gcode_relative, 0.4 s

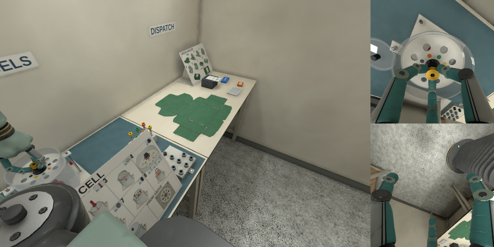R 308 -460 1299, 0 0 -100, 0 100 0, 142, tips 0 -82 147, 71 41 147, -71 41 147. L 72 678 1034, -1 0 -100, 51 86 0, 22, tips 0 19 146, 16 -9 146, -17 -10 146. Base. Head 33 40. Camera 93 47 1502, 64 41 -65, 54 -84 0

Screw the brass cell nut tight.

T1 G91 G1 X-0.1 Y0.4 Z0.1
T2 G91 G1 X0.0 Y1.0 Z-0.5 A0.0 B0.1 C-47.7 S6.8
